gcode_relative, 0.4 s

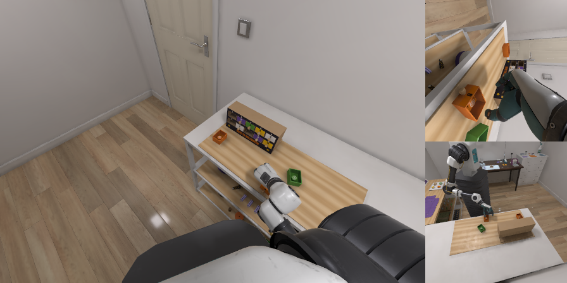R 309 -363 73, 29 -62 -73, 89 45 -2, 43, tips 15 7 124, 15 86 126, 7 44 74, -10 41 66, -21 39 59. Base. Camera 60 -28 745, 59 -19 -78, -31 -95 0

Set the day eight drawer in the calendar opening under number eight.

G91 G1 X-30.4 Y14.5 Z-12.8 A1.7 B0.1 C-2.5 S43.0
